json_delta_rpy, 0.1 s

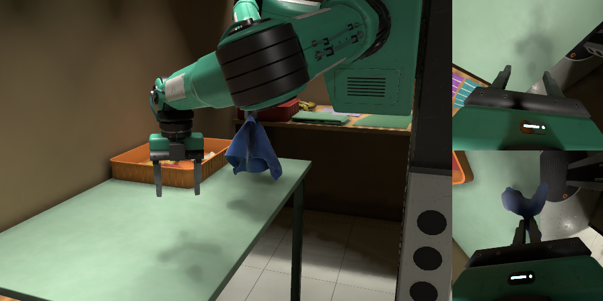R 346 73 278, 0 1 -100, -100 -8 0, 9. L 403 393 165, 1 0 -100, -88 -48 -1, 70. Base. Camera -27 1189 489, 36 -90 -26, -93 -37 -1

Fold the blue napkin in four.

{"right": {"position": {"x": -2.1, "y": 3.5, "z": -0.6}, "rotation": {"roll": 0.3, "pitch": -0.3, "yaw": 3.0}, "grip": 0.06}, "left": {"position": {"x": -0.3, "y": 1.3, "z": -0.5}, "rotation": {"roll": 0.0, "pitch": 0.0, "yaw": -1.5}}}
